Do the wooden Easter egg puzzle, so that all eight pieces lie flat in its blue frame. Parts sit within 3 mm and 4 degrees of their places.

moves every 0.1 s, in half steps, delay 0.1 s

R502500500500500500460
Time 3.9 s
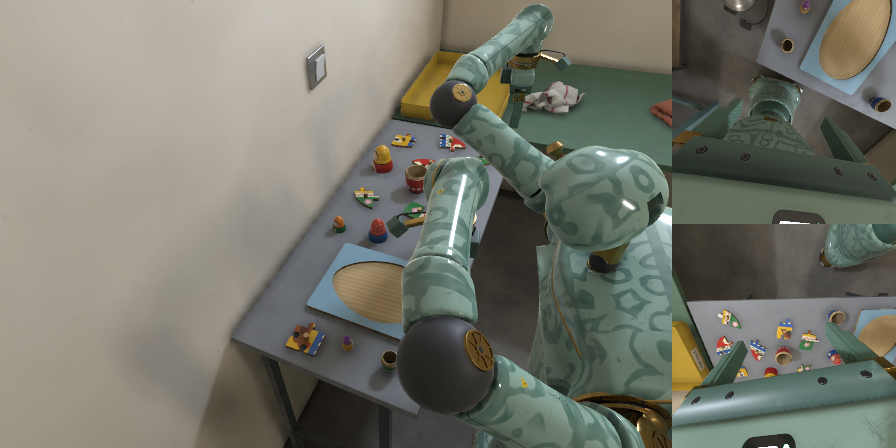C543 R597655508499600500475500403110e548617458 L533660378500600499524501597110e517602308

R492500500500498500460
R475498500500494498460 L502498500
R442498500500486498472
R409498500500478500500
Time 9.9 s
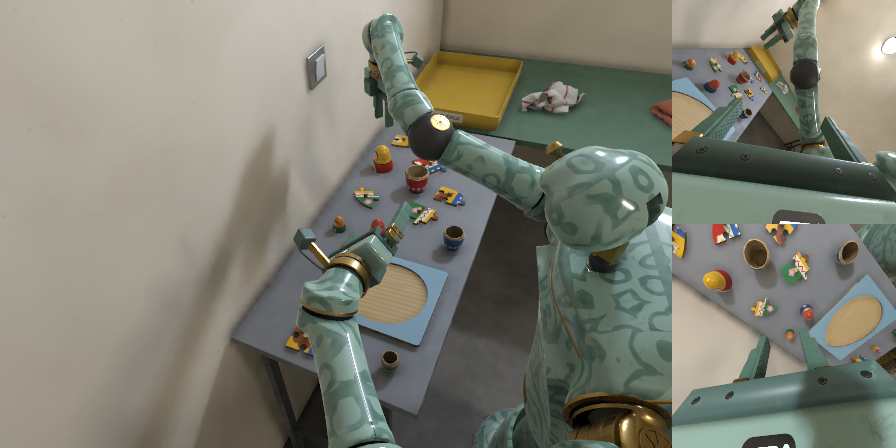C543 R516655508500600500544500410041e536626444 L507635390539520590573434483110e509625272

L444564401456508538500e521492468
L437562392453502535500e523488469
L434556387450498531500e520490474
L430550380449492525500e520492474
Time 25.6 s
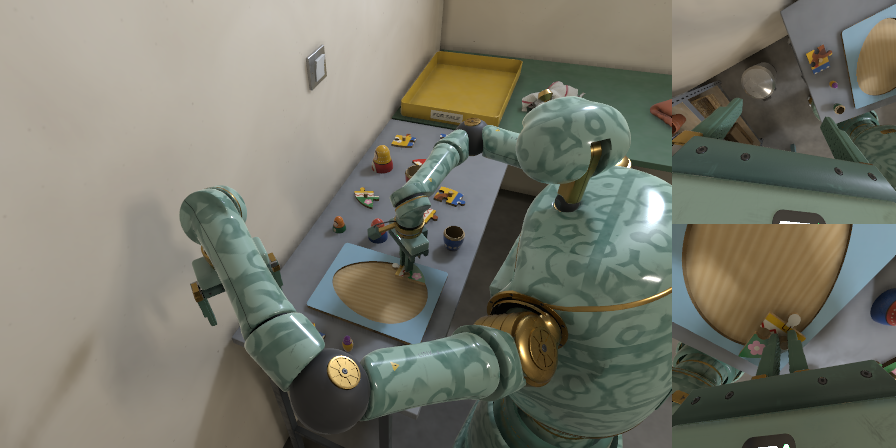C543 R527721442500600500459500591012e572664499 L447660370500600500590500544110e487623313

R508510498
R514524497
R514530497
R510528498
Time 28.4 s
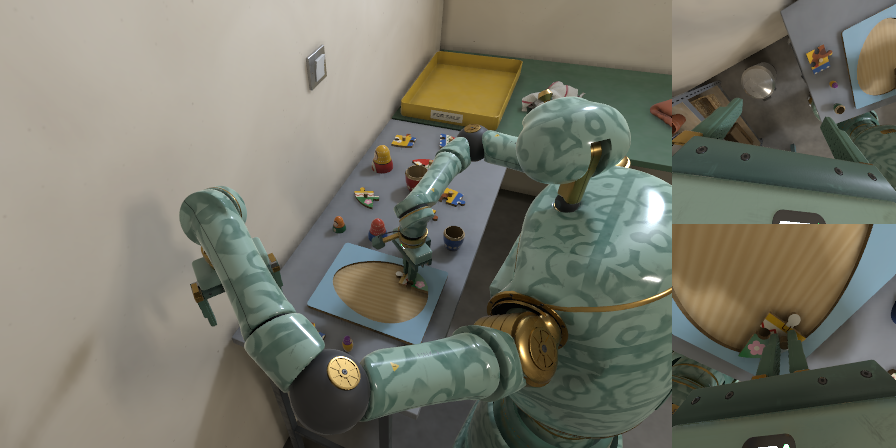C543 R529729442500600500458500591012e574669500 L447660370500600500590500544110e487623313

R500500502
R500506500
R500508500
R502508500
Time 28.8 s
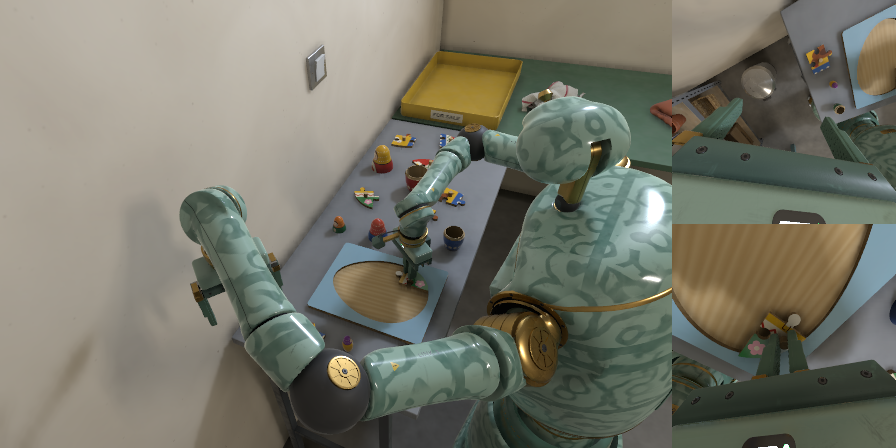C543 R529729442500600500458500591012e574668500 L447659370500600500590500544110e487623313

hold
hold
hold
R502502500498498499500
R502498500
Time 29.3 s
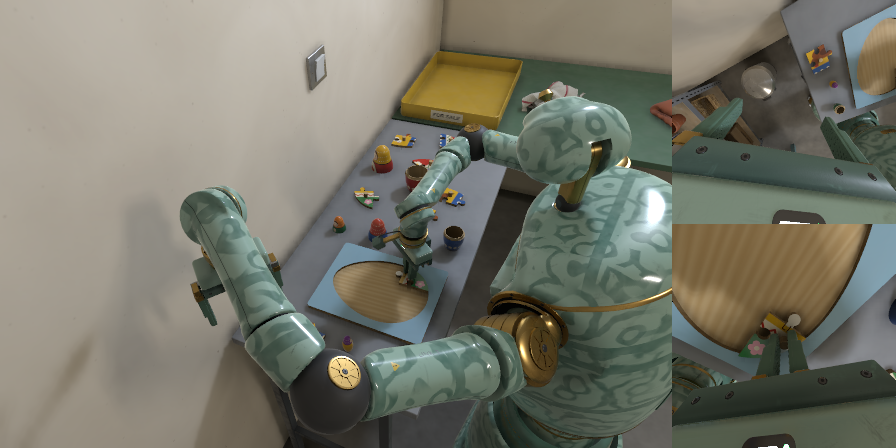C543 R529729442500600501458499591012e574668500 L447660370500600500590500544110e487623313

R500500500498498499500
R500504500
R500504498500500500500
R501504498500502500500
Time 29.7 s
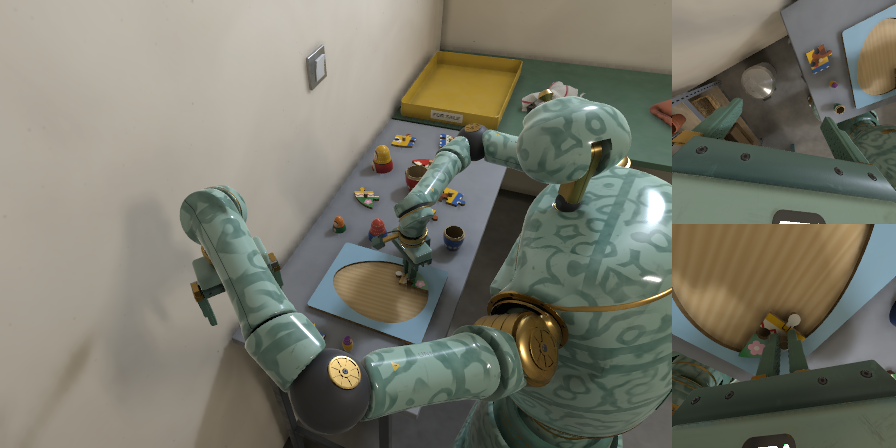C543 R529729442500600500457500590012e574668500 L447659370500600500590500544110e487623313

R501504498498500500500
R503504497498498500500
R504504499
R504504501498502499500
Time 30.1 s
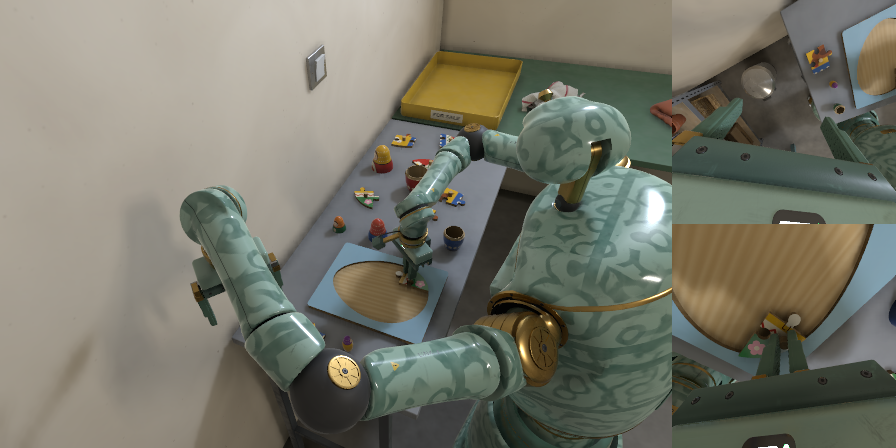C543 R529729442500600501457499590012e574668500 L447660370500600500590500544110e487623313

R502504501498500499500
R500504502500498498500
R502506500
R502508500500500500500
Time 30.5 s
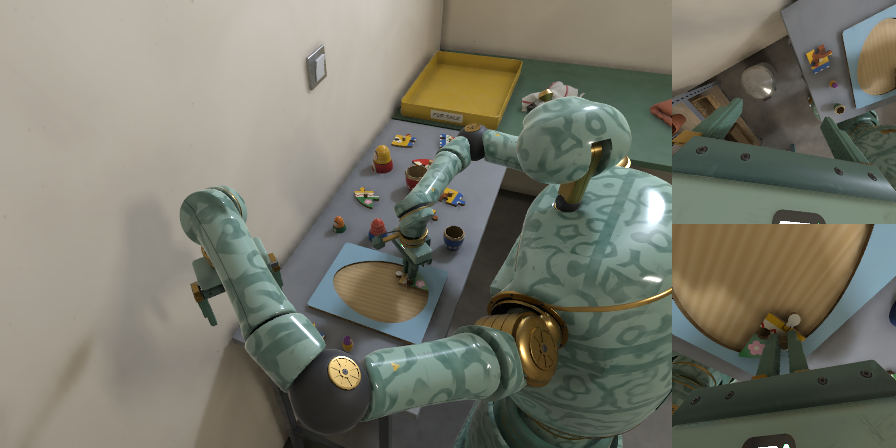C543 R529729442500600500457500590012e574668500 L447659370500600500590500544110e487623313

hold
R502508500
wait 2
R502502500
R502498500
R502500500
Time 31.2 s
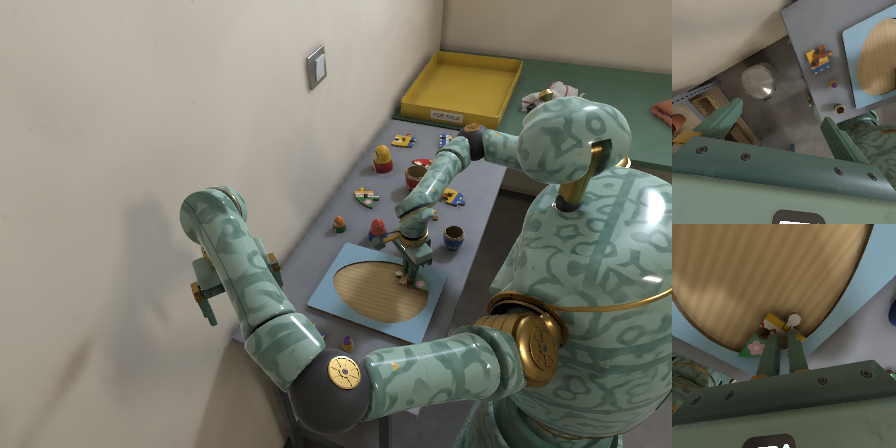C543 R529729442500600501457499590012e574668500 L447660370500600500590500544110e487623313

R500504498
hold
R501504496498502500500
R503504497
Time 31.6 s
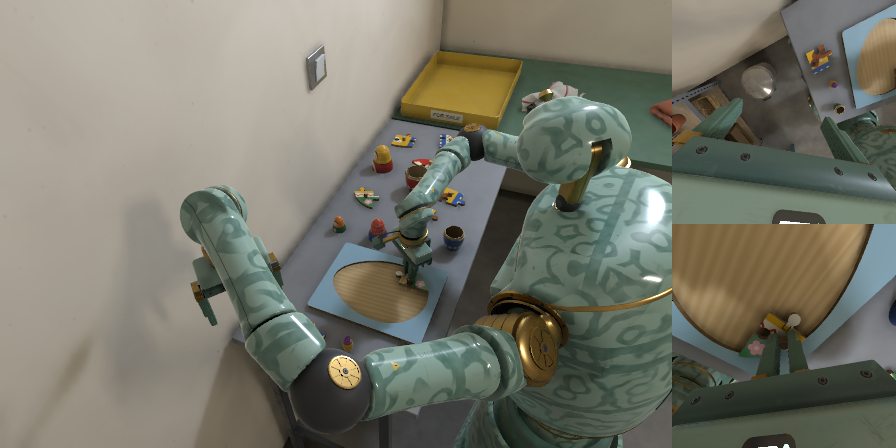C543 R529729442500600501457499590012e573668499 L447659370500600500590500544110e487623313

R505504497498498499500
R506504499
R504504501498502499500
R502504501
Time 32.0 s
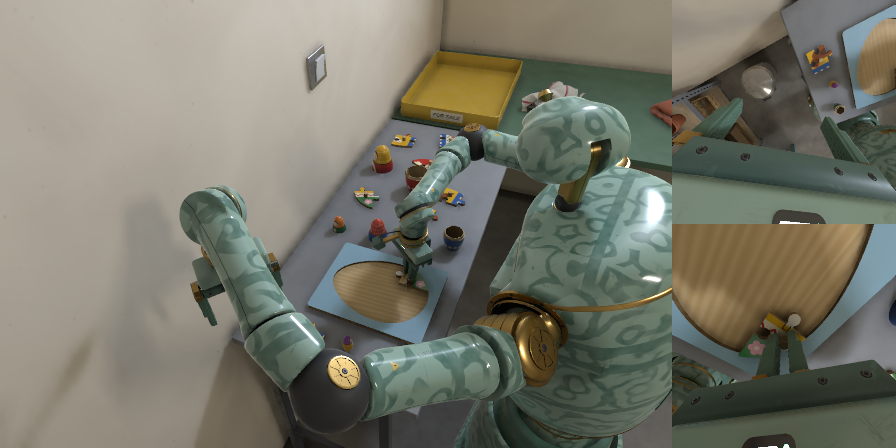C543 R529729442500600501457499590012e574668500 L447660370500600500590500544110e487623313

R502504501500498498500
R502506500
R502508500500500500500
hold
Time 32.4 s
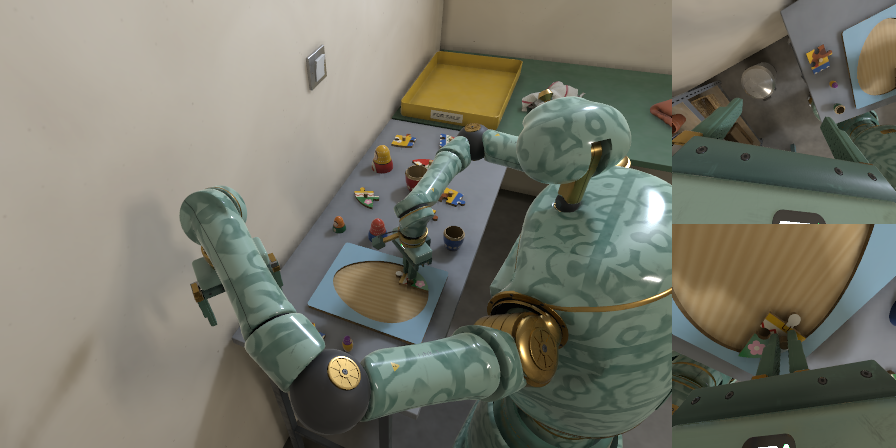C543 R529729442500600501457500590012e574668500 L447660370500600500590500544110e487623313

hold
hold
R502504500
R502500500498502499530
hold
